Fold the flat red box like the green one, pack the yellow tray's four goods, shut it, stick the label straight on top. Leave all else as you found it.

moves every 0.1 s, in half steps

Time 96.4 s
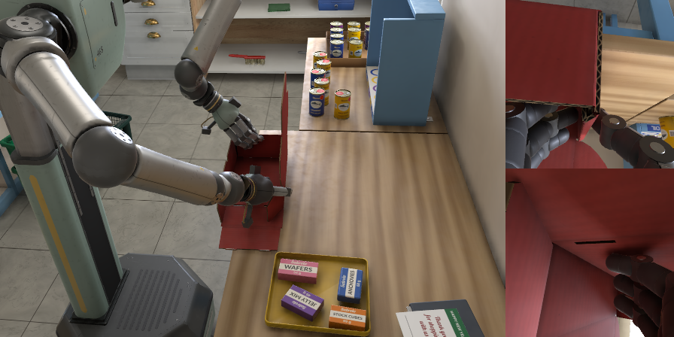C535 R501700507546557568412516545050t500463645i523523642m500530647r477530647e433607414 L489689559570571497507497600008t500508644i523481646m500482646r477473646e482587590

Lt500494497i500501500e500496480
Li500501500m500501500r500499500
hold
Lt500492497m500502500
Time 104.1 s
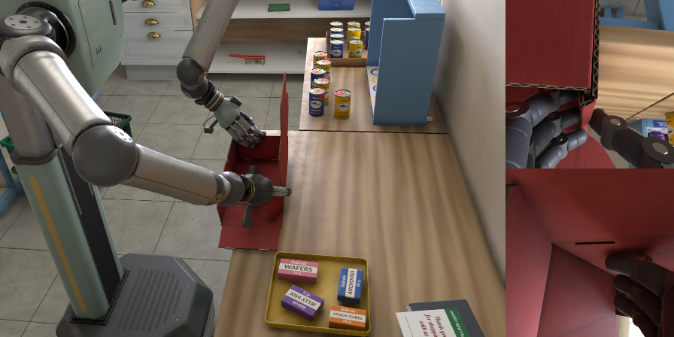C535 R501700507546557568412517545049t500463645i523523642m500530647r477530647e433607415 L491689560572569493511499599005t500507643i523482648m500484647r477491646e482582588

L502522502
hold
Lm500501500r500500501
Lr500500502
Lr500502502
Lm500503499r500503502
L501524504m500504498r500504501
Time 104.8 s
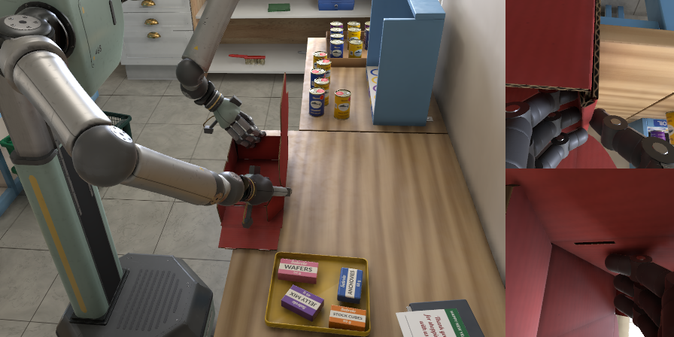C535 R501700507546557568412517545050t500463645i523522642m500530647r477530647e433607415 L491689560572569493511499599006t500508643i523482648m500484647r477492646e482583588

L501524504m500505498
Lm500506498r500503502
hold
hold
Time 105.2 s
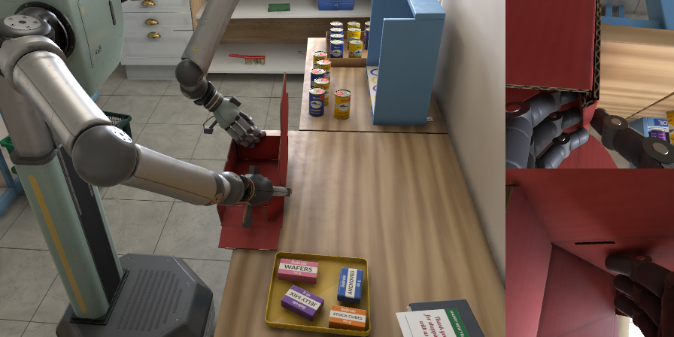C535 R501700507546557568412517545050t500463645i523522642m500530647r477530647e433607415 L491689559572569492511499599006t500509643i523483648m500485646r477493647e482583588

L501520504
L501516504
L503510505
L503506505
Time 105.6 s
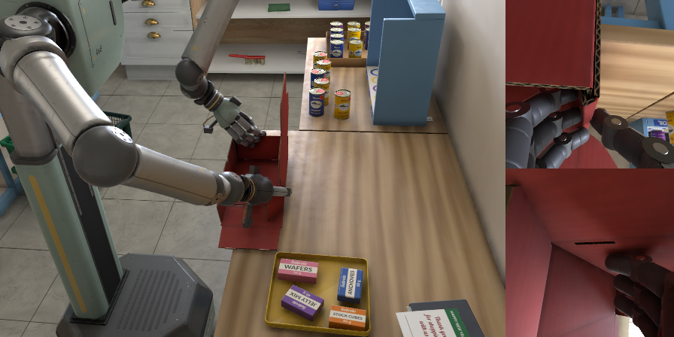C535 R501700507546557568412517545050t500463645i523523642m500530647r477530647e433607415 L491688559572569493511499599006t500509643i523482648m500485646r477494647e482583588

L501502504
L501500504m500500501r500498499
L502500502r500495499
L502500502m500501500r500493499
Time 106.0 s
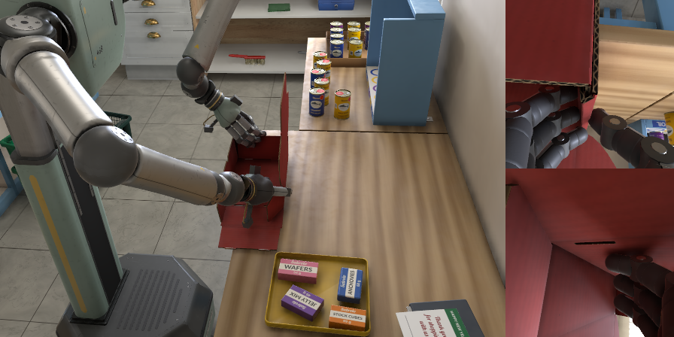C535 R501700507546557568412517545049t500463645i523523642m500530647r477530647e433606415 L491688560571570494510498599006t500507643i523482649m500484648r477491647e482582588

Lm500503498r500493499
Li500513495m500505497r500497499
Lm500507496r500508496
Lm500508496r500515493
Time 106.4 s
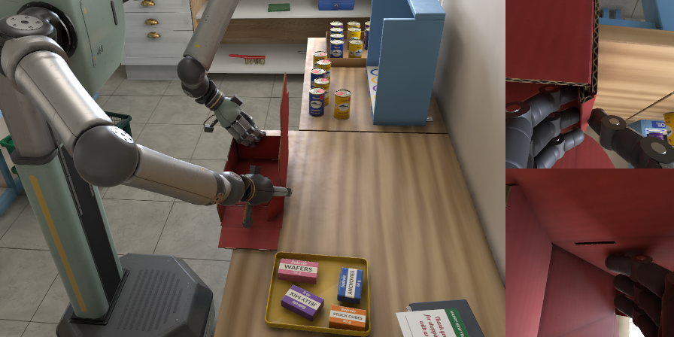C535 R501700507546557568412517545049t500463645i523523642m500530647r477530647e433606415 L491688560571571494510498599005t500507643i523482648m500484647r477488645e482582589

Lm500509497r500515493
Li500513496m500510497r500514492
Lm500511498r500514491
Lr500513491
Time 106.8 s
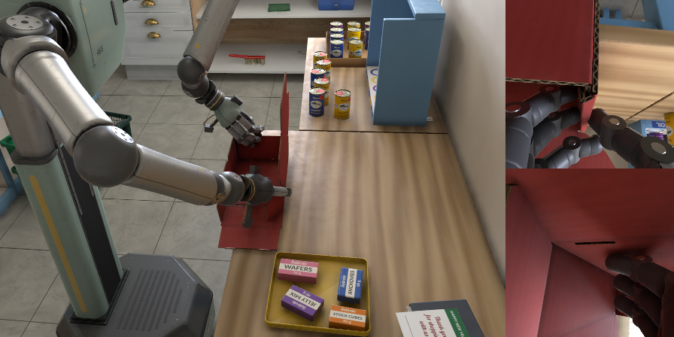C535 R501700507546557568412517545049t500463645i523523642m500530647r477530647e433606415 L491688560571571494510498599005t500507643i523482649m500485647r477509634e482582589

Lm500511498r500512490
Lm500512497r500509491
Lm500512496r500506493
hold
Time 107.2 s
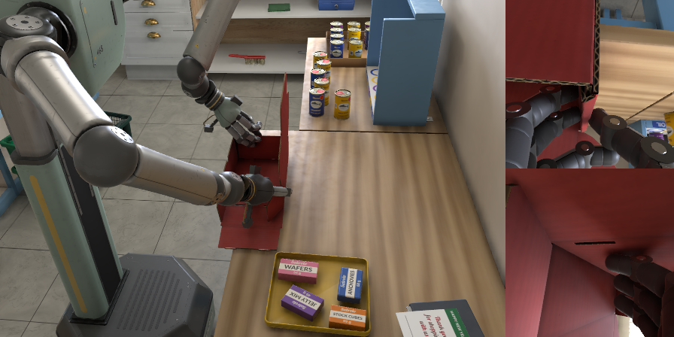C535 R501700507546557568412517545049t500463645i523523642m500530647r477530647e433606415 L491688560571570494510498599005t500508643i523483649m500485647r477520624e482582589

hold
Lm500500498r500501495
Lr500501495
Lm500499498r500501495
Lm500502498r500501495
Lm500504498r500501494
Lm500506499r500501494
Lm500508500r500501494
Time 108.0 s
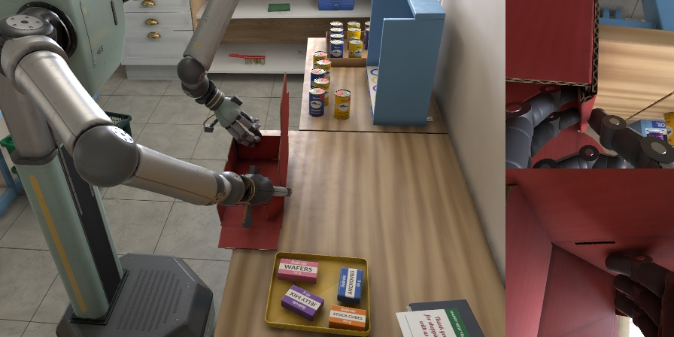C535 R501700507546557568412517545049t500463645i523523642m500530647r477530647e433606415 L491688560571571494510498599006t500507643i523482649m500484646r477522613e482582589

hold
Lm500502501r500500495
Lm500502500r500500495
Lm500503499r500500495
Lm500505498r500500495
Lm500506497r500499495
Lm500506496r500499495
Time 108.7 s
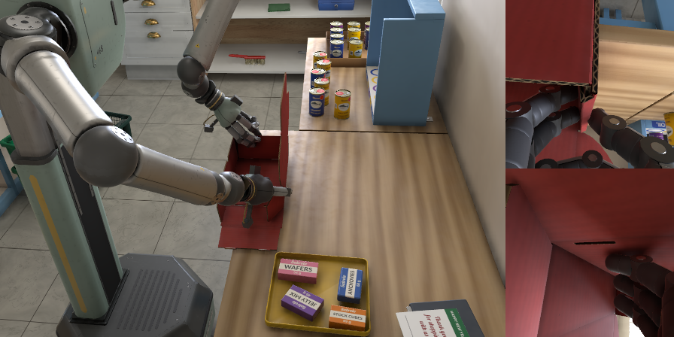C535 R501700507546557568412517545049t500463645i523523642m500530647r477530647e433606415 L491688560571570494510498599005t500507643i523482649m500484647r477522601e482582589

L497498503
L497498505
Le499494496
hold
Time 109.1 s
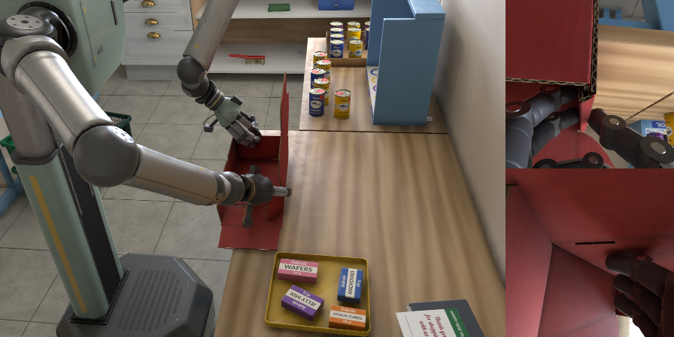C535 R501700507546557568412517545049t500463645i523523642m500530647r477530647e433606415 L491688560571570494510498599005t500507643i523482649m500484646r477522599e482581588

hold
hold
L499500504504500511500e502488556
L503502505505500524500e504478601
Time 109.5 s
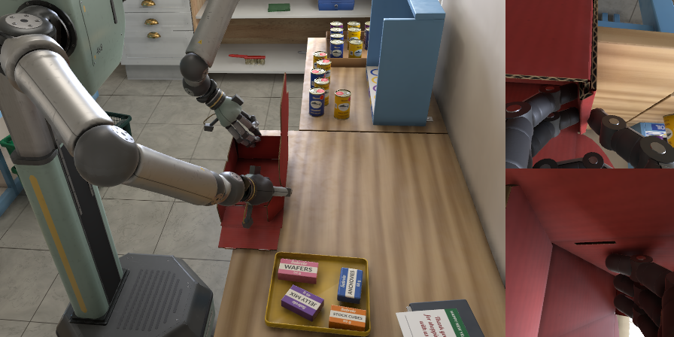C535 R501700507545557568412517545049t500463645i523523643m500530647r477530647e433606415 L491688560567574495510497599005t500507643i523482649m500484646r477522599e482580592

L505502503503500531500e496478618
L504502501502502535500e492490609
L504506499504502536500m500504502r500500498e488504592
L504508501504502536500m500507501e491514568
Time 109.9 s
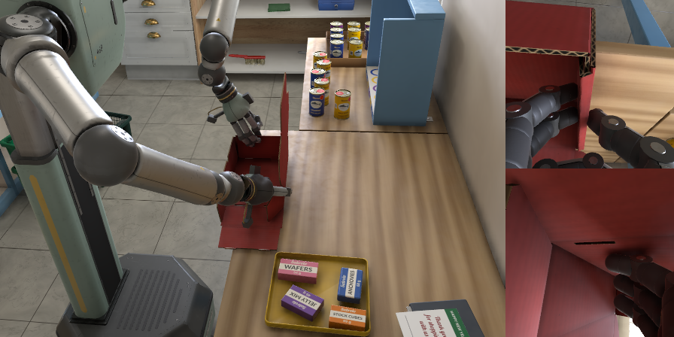C535 R501700507546557568412517545049t500463645i523523642m500530647r477530647e433606415 L492689560547588497510498599005t500506642i523482649m500483647r477522598e481578613

L500512500504500536500m500507501e492512545
L498516500503500533500m500510499e495504523
L494518499504500529500m500512498
L494520501503502525500m500513495
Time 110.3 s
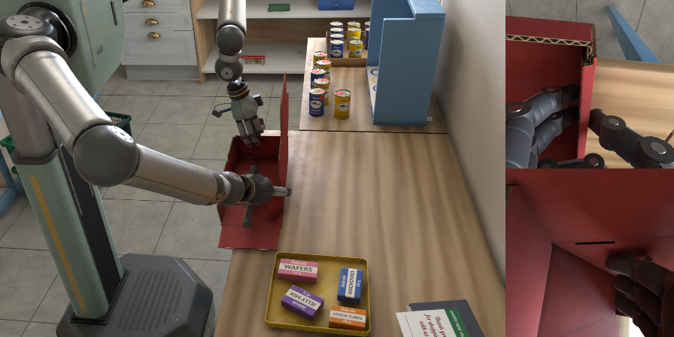C535 R501700507546557568412517545049t500463645i523523642m500530647r477530647e433606415 L491691560527596499510498599004t500506642i523484648m500484649r477522597e480579620

L492522500502502519500
L491524502501502513500
L491524502502500509500m500500498
L493522503502500509500m500500498
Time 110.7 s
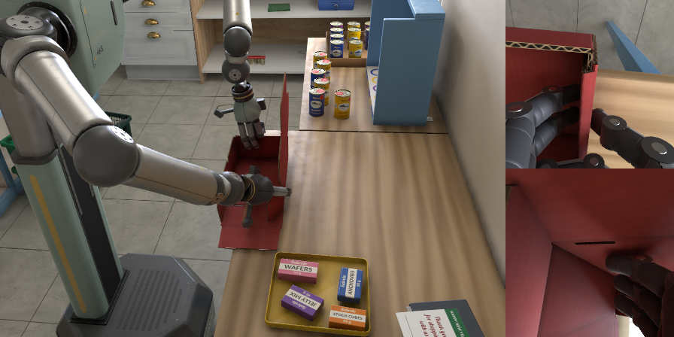C535 R501700507546557568412517545049t500463645i523523642m500530647r477530647e433606415 L491694560520598500510498600005t500507642i523485648m500484647r477522597e480580620

L496518501m500500498
L496514501m500502497
L496514501m500504498r500500501
L496514501m500506499r500499502
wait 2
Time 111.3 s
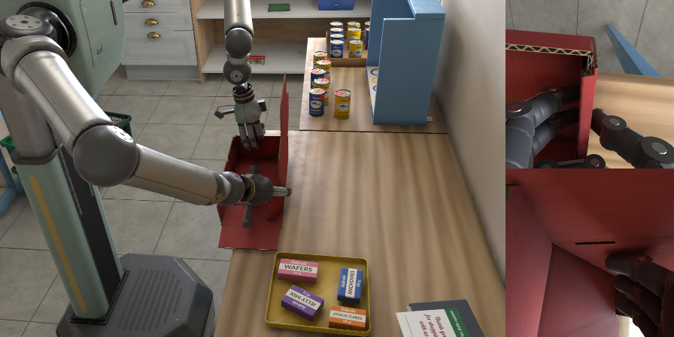C535 R501700507546557568412517545049t500463645i523523642m500530647r477530647e433607415 L490695560518598500510499600004t500506642i523485648m500484646r477522596e480581620

L496520501m500502501
L496526501
L496532501m500503501r500499504
L496536501m500505501r500499507
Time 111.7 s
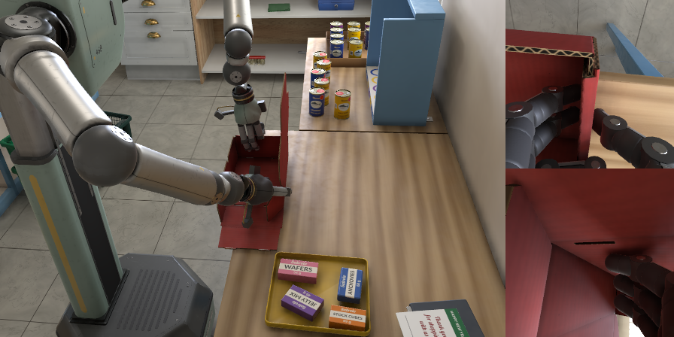C535 R501700507546557568412517545049t500463645i523522642m500530647r477530647e433607415 L491695560519598499510499599005t500507643i523486647m500485648r477522594e480582620

L496540501m500506500r500498508
L495542503m500505498r500497509
hold
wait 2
L495528503
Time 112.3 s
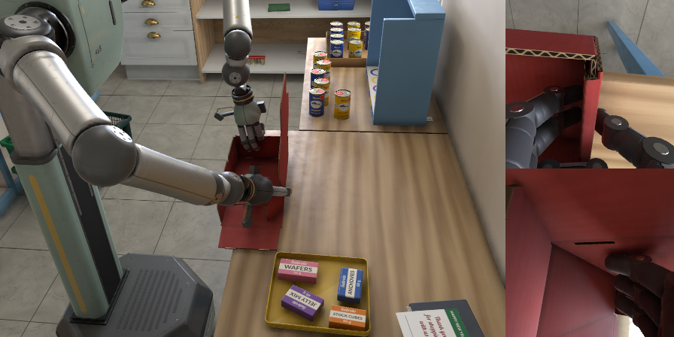C535 R501700507546557568412517545050t500463645i523522642m500530647r477530647e433607415 L491696560520598499510499599005t500509643i523487647m500486647r477523592e480582620

L493516503
L494508499
L493502494
L492500488m500499499r500498506
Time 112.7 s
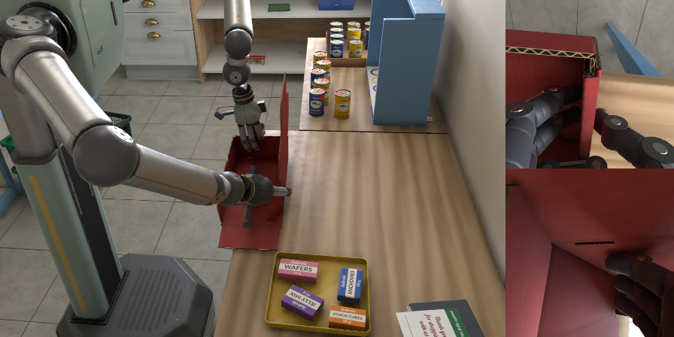C535 R501700507545557568412517545050t500463645i523523642m500530647r477530647e433607415 L491695560519598500510498599005t500508643i523486648m500486647r477523595e480582619

L494498482m500499498r500497508
L494496480r500495510
L496496481r500494511
Li500507497
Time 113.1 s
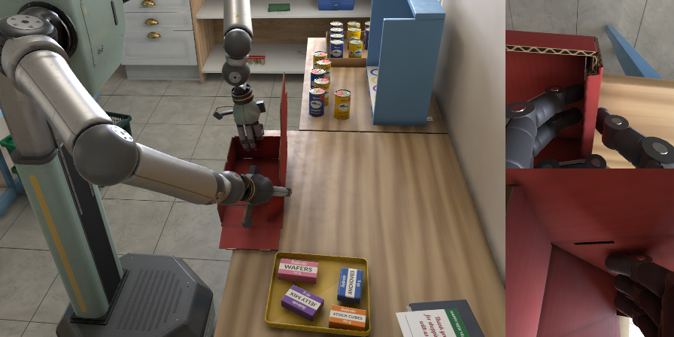C535 R501700507545558568412517545050t500463645i523522642m500530647r477530647e433606415 L490695559518598500510498600008t500510644i523487647m500485646r477523597e480582618

Lm500501501r500494509
hold
hold
Lt500515500i500515494m500515494r500499499
Lt500512498i500516493m500515493r500498498
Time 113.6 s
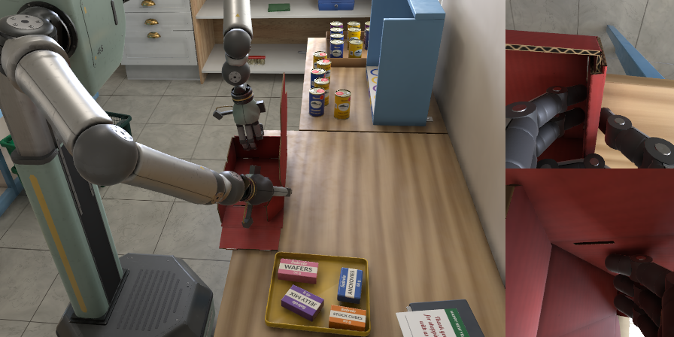C535 R501700507545558568412517545050t500463645i523522642m500530647r477530647e433606415 L490694558518598500510498600007t500513645i523489647m500488646r477522597e480582618

Lt500509496m500515493
Lt500510496m500514492
Lt500506497i500509495m500514491r500499503
Lt500502500i500509495m500514491r500499506
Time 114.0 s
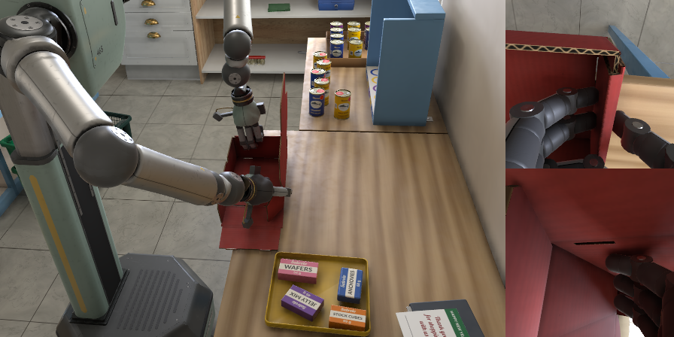C535 R501700507545557568412517545049t500463645i523523642m500530647r477530647e433606415 L490695556518598500510498599008t500526641i523500642m500501640r477521596e481582617

Lt500496503i500509495m500514491r500500507
hold
Lt500493503m500508494r500501497
Lt500488502r500502493
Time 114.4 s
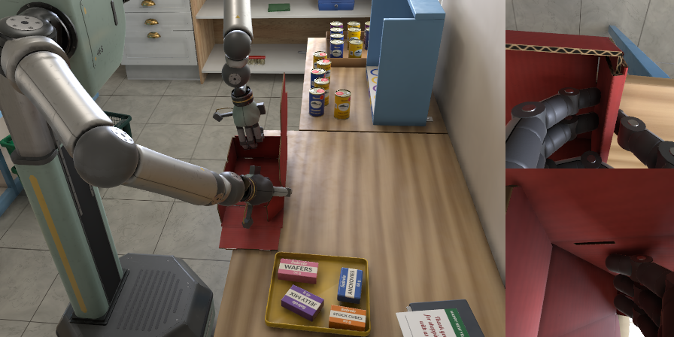C535 R501700507545557568412517545049t500463645i523523642m500530647r477530647e433606415 L490695556518598500510498599005t500524645i523501642m500502639r477521600e481582616

Lt500486501r500502491
Lt500483498r500502491
L499502506t500481495i500509495r500501496
L499508504t500482492r500500503
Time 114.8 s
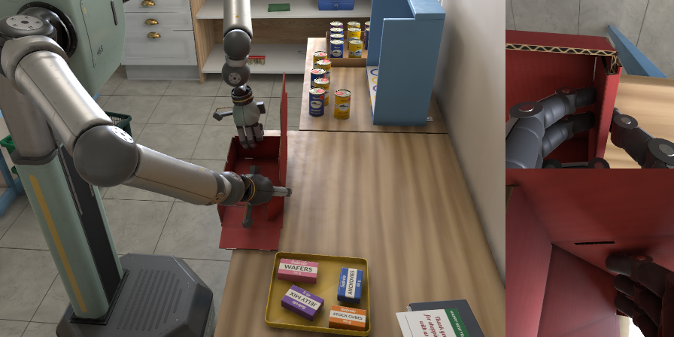C535 R501700507545557568412517545049t500463645i523523642m500530647r477530647e433606415 L490694557518598500510498599004t500520647i523498643m500499640r477523591e481582617

L499516504
L499526504e503514495
L499534506t500500496r500497506e503516495
L499540506t500502496r500495511
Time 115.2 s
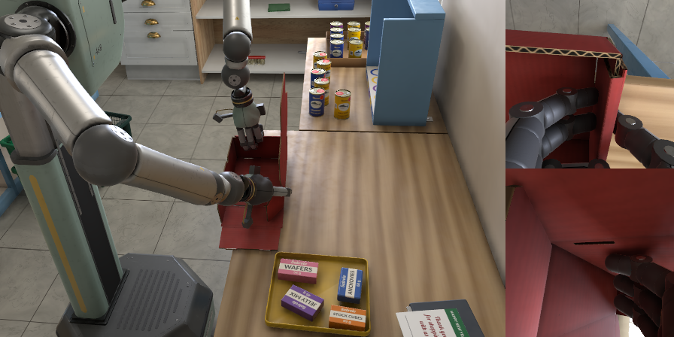C535 R501700507546557568412517545050t500463645i523523642m500530647r477530647e433606415 L490696556519598500510498599004t500523645i523501641m500501638r477524589e481582615

L498544508r500495512
L497542512t500494495r500495512
L497540514t500486495r500495513
L497538516t500478493r500495512
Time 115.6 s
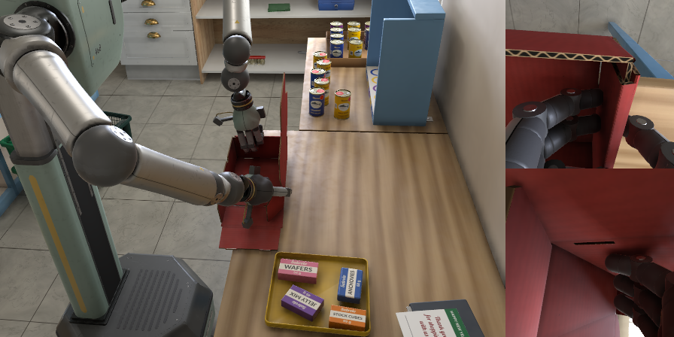C535 R501700507546557568412517545050t500463645i523523642m500530647r477530647e433606415 L490697555520598501510497599004t500525642i523503640m500504636r477523582e481583614

L497536516
Lr500496512
hold
Lr500496512
Lr500497512
Lt500497498i500491505m500494505
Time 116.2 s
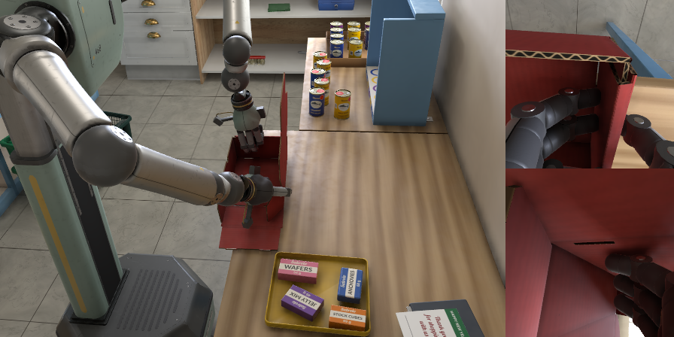C535 R501700507546557568412517545050t500463645i523523642m500530647r477530647e433606415 L490697556520598502510496599003t500523643i523502641m500502636r477520580e481583614

Lt500507498i500487505m500492506r500497512
Li500484506m500491506r500497512
Lt500506499i500484506m500493505r500497512
L495530513t500504499i500483505m500499501r500497512
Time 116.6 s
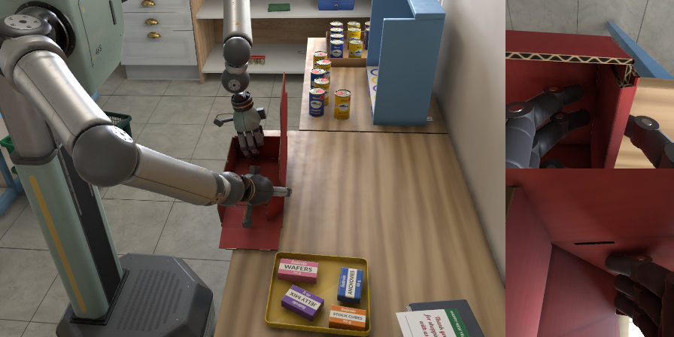C535 R501700507545557568412517545050t500463645i523523642m500530647r477530647e433606415 L490698556520598501511497599018t500529641i523486647m500493643r477518576e481584614

Li500483503m500503499r500497511
Li500483502
Li500482501r500498511
Li500482501r500498511
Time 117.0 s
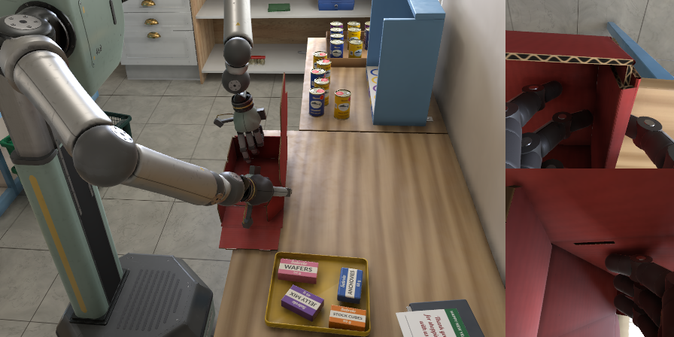C535 R501700507545557568412517545050t500463645i523523642m500530647r477530647e433606415 L490699556520598501511497599017t500531640i523463651m500496643r477515573e481584614

Li500482499
Li500482498r500499511
Li500482497r500499511
Li500482496
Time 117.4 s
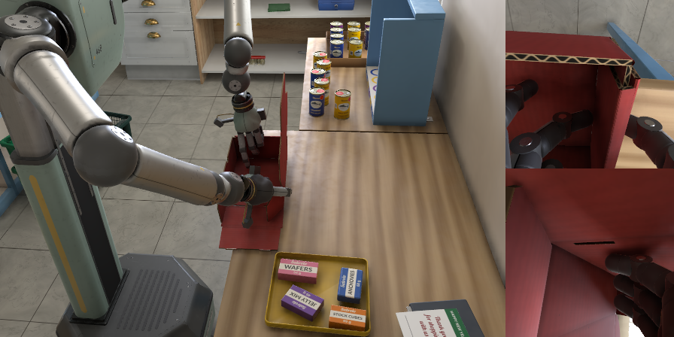C535 R501700507545557568412517545050t500463645i523523642m500530647r477530647e433606415 L490699556520598501511497599017t500531640i523444650m500496643r477513572e481584614

Li500482495r500499510
L494516511i500483494r500499510
L494508511i500483493r500499510
L494502509i500486494r500499510
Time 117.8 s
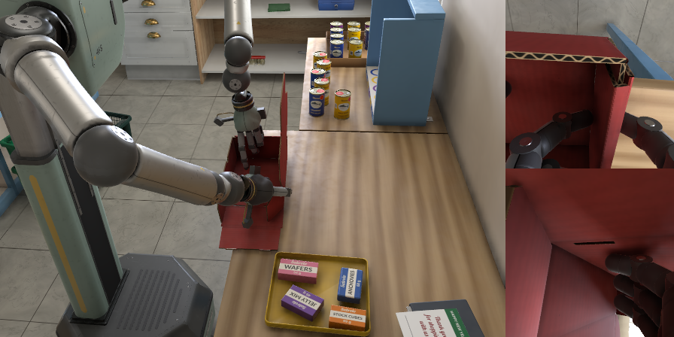C535 R501700507545557568412517545050t500463645i523523642m500530647r477530647e433606415 L490698556519598501511497599017t500531640i523420643m500496643r477511574e481584615

L494494507i500490495r500499509
L495490503i500492496r500499509
L498486500i500494497m500501499r500501507
L500484500m500503497r500503503
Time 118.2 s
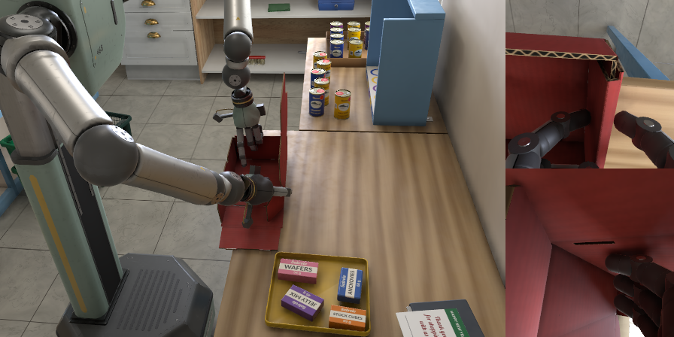C535 R501700507545558568412517545050t500463645i523523642m500530647r477530647e433606415 L490695557518598500510498599020t500532642i523411638m500494643r477511584e481582616

L500484500i500496498m500506496r500505501
Li500496498m500507495r500505501
Li500496498m500508496r500504502
Li500496498m500509496r500504503
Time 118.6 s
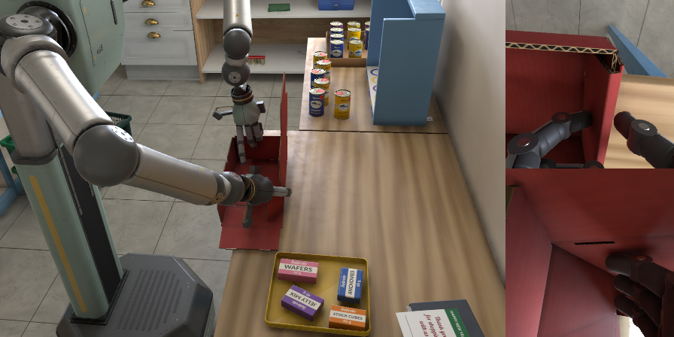C535 R501700507545557568412517545050t500463645i523523642m500530647r477530647e433606415 L490694556518598500510498599017t500531640i523406635m500496641r477516586e481581616

Li500496498m500509497r500503504
Lr500503504
Lm500508498r500502504
Lm500507498r500502504
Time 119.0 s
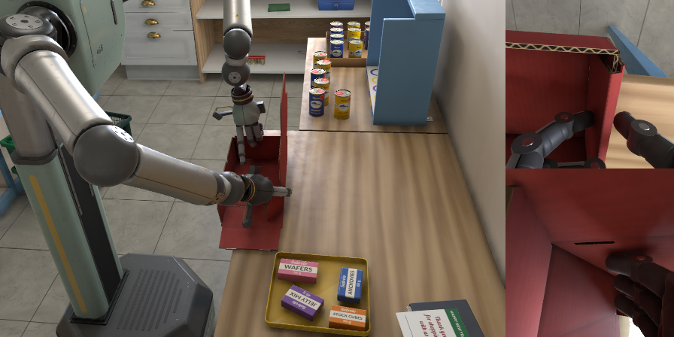C535 R501700507545557568412517545050t500463645i523523642m500530647r477530647e433606415 L489694556518598500510498599015t500531640i523402633m500498642r477520591e481581616

Lm500505498r500502505
Lm500503498r500501505
L501502504500502502500m500501498r500501504
L498500508488504508500m500500497
